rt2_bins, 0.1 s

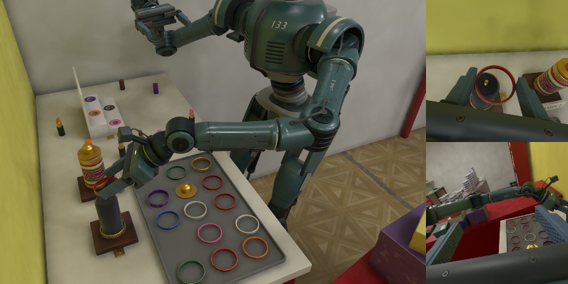R 398 -97 382, 15 99 -7, 99 -15 -8, 110. L 722 147 161, 69 -44 -58, -53 -85 0, 59. Base. Camera 890 762 703, -49 -65 -59, -80 60 0

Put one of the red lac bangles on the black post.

0 128 128 128 128 128 128 0 130 129 128 129 128 130 125 128 128 128
